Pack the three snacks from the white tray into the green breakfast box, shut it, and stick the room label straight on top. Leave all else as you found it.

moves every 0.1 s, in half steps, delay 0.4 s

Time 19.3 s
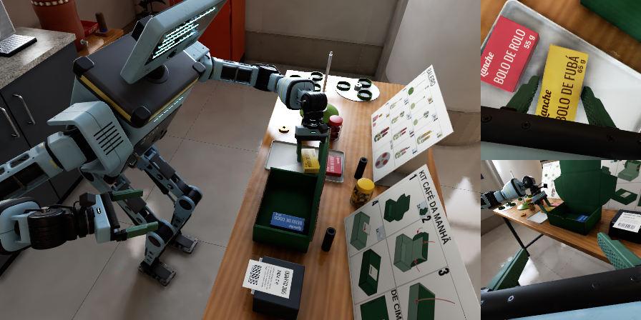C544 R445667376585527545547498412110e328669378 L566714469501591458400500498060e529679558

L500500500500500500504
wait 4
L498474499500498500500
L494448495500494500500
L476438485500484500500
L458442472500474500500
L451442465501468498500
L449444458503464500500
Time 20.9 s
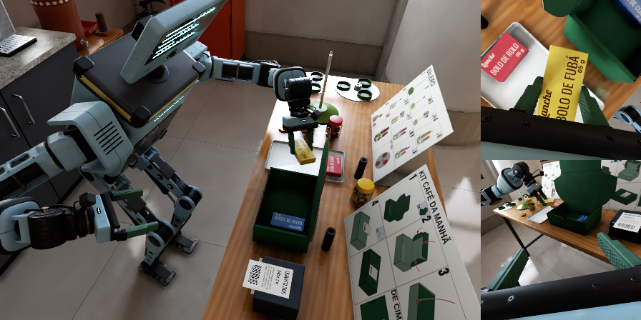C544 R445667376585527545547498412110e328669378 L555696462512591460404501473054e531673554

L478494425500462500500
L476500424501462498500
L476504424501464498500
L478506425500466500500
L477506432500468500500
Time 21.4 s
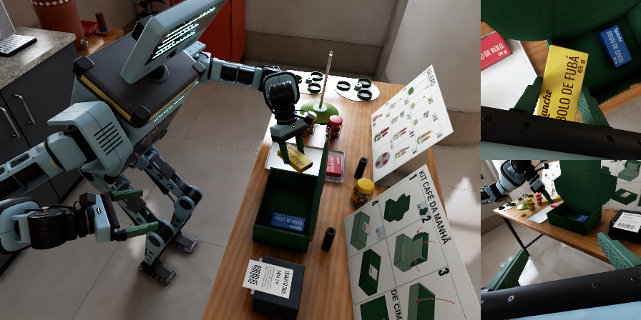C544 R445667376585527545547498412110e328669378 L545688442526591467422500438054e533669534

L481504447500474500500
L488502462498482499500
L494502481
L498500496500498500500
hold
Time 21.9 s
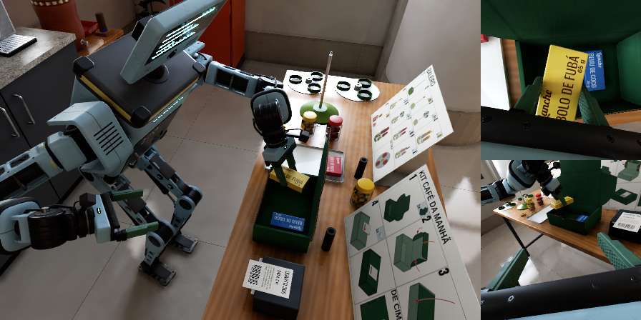C544 R445667376585527545547498412110e328669378 L539689422535591478446500416054e527665509

hold
L506512499500492500500
L513526499500482500500
L518540498501474498500
L518548498501472498500
L514558498500480500500
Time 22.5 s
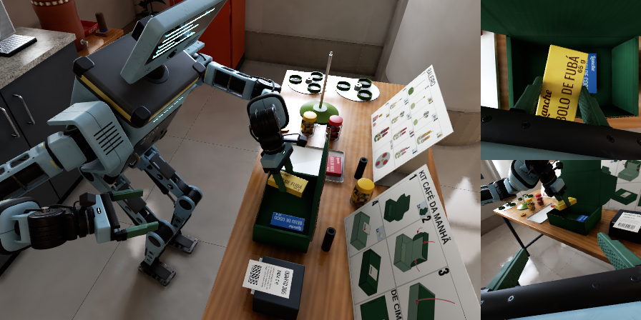C544 R445667376585527545547498412110e328669378 L538690419536591480451500413054e524664503

L513566499500488500500
L508558499498494499500
L503544500
L502532501
L500526500500500500512
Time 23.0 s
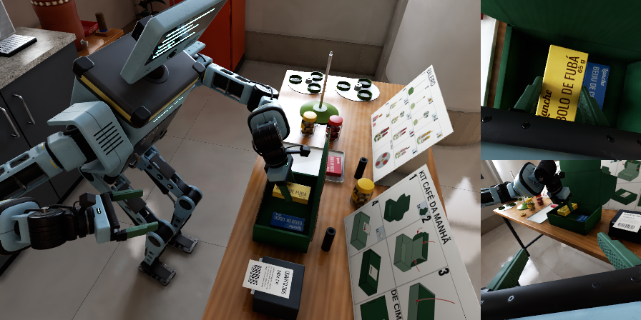C544 R445667376585527545547498412110e328669378 L542701418540591488470500405054e522669500

L500514500
L500504500
hold
hold
hold
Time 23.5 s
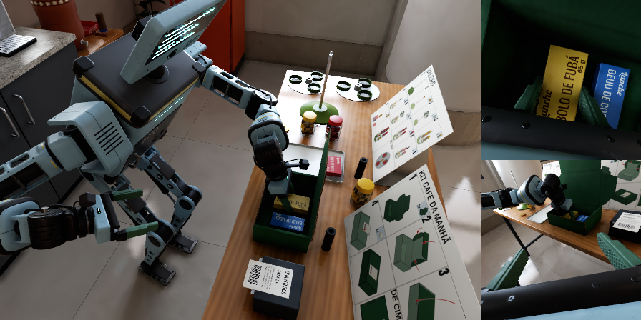C544 R445667376585527545547498412110e328669378 L543713418540591489473500404054e521675501

L500474500
L500448500500504500500
L499432502500512500500
L500430510500522500500
L504434522500530500500
L505440534499534502503
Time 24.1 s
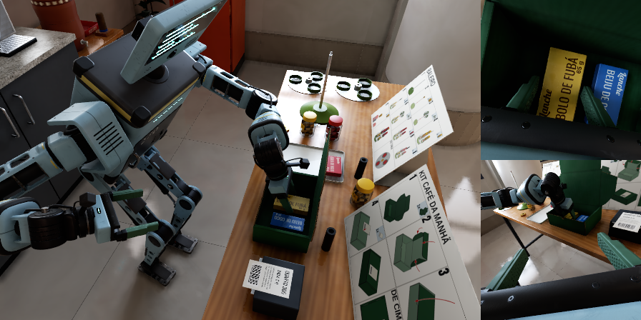C544 R445667376585527545547498412110e328669378 L544712418540591489473500404066e521674501

L511452547499536502500
L517466559500536500503
L525482568500536500500
L530492571499536502503
L538502574499536502500
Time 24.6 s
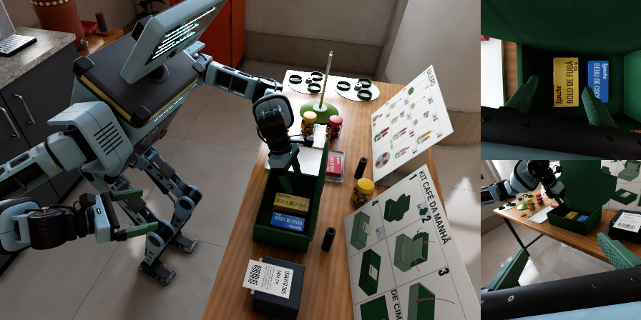C544 R445667376585527545547498412110e328669378 L544692424536591478449500414069e526666508

L543508573500536500503
L550512568500536500500
L556514560499536502503
L561514552499536502500
L566512545500536500500
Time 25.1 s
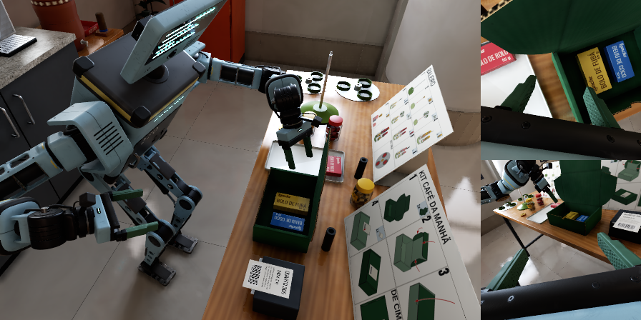C544 R445667376585527545547498412110e328669378 L553689443527590467423500437079e533667531

L569512537500536500500
L570510533500534500500
L569508527498534499500
L562508523498532499500
L548506519498524499500
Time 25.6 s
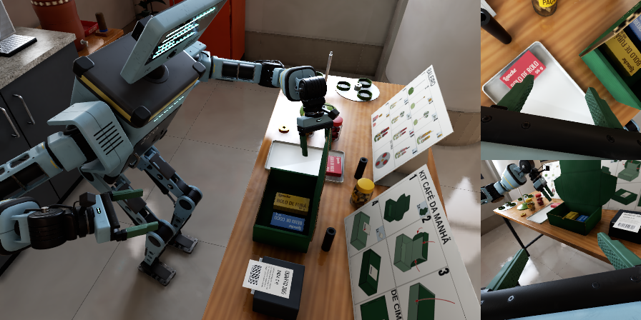C544 R445667376585527545547498412110e328669378 L569693458514590460406500467081e533669547

L532504513498516499500
L517502507501508498500
hold
hold
L502500501500500500500
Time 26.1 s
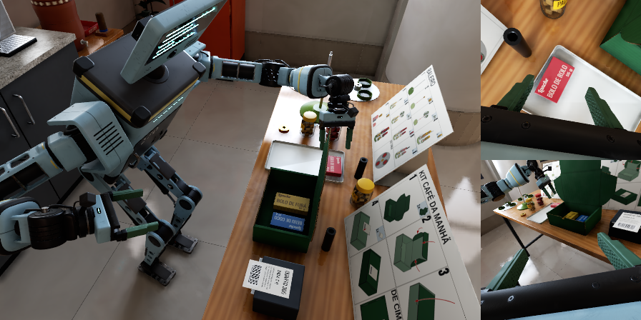C544 R445667376585527545547498412110e328669378 L586695465502590457400500494081e533666543

hold
L500500500
L498502499500502500485
L500516497500508500500
L499532494500516500500
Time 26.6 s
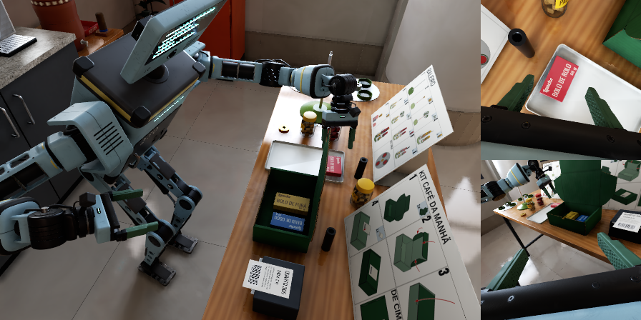C544 R445667376585527545547498412110e328669378 L587695466502590457400500496081e534666542

L499544492500524500500
L499548492500526500500
L497546493500520500500
L497542493498512499500
L499536494498506499500
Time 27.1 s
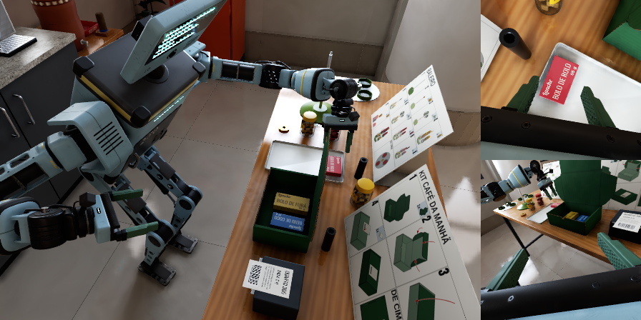C544 R445667376585527545547498412110e328669378 L587698465499590457400500503066e533667540

L500528497500502500500
L500518500
L500510500
hold
hold
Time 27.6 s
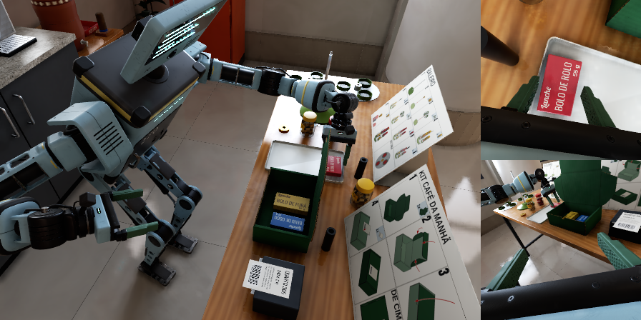C544 R445667376585527545547498412110e328669378 L587711463492590458402501519066e533671536

L500504500502500501482
hold
hold
hold
hold
L499506502500500500493
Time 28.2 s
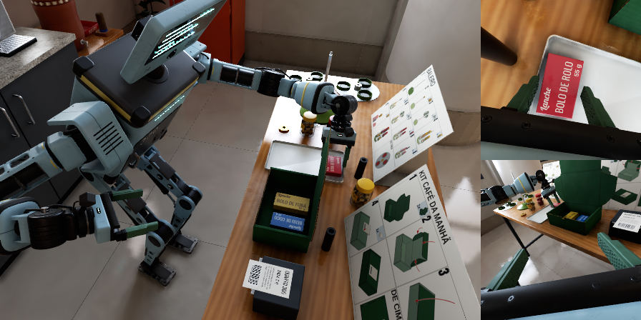C544 R445667376585527545547498412110e328669378 L587713463493590458402501519064e532672536

hold
L500506500500500503504
hold
hold
hold
hold
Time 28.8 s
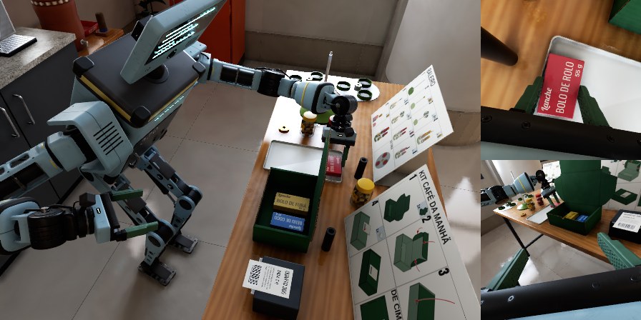C544 R445667376585527545547498412110e328669378 L587713463493590458402501519054e532672536

L497480500500498500500
L490458500500496500500
L468452499500486500500
L446462500502474501500
L432470503500468500500
L426472501500466500500
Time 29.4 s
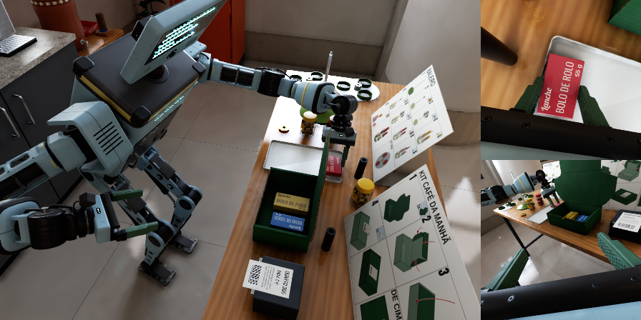C544 R445667376585527545547498412110e328669378 L587711463492590458402500519054e532671536

L426472496502466501500
L430470491502464501500
L436470486500464500500
L442468481500464500500
L448468470502464501500
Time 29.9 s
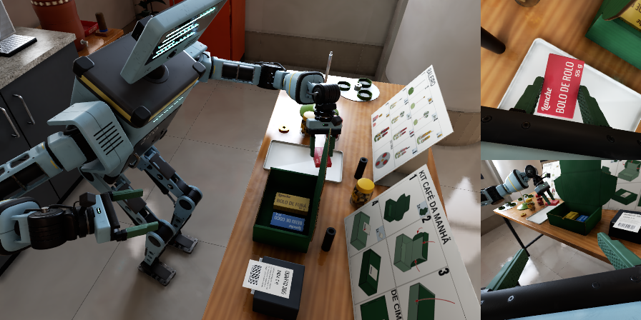C544 R445667376585527545548498412110e328669378 L572701463503590457400501495054e532672550

L455472460502466501500
L461476452500464500500
L465478443500464500500
L469484433500464500500
L472490426500464500500
